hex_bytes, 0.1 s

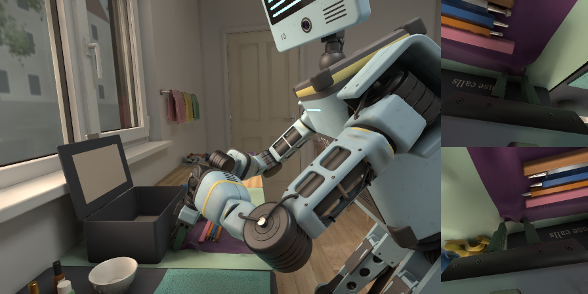R -93 368 913, -42 91 5, -12 0 -99, 36. L -140 372 726, -42 91 6, -13 0 -99, 30. Base. Camera 389, -1 14 99, 100 5 0

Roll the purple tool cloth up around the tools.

80B801817800800800AB7804801808800800800BB2800800800
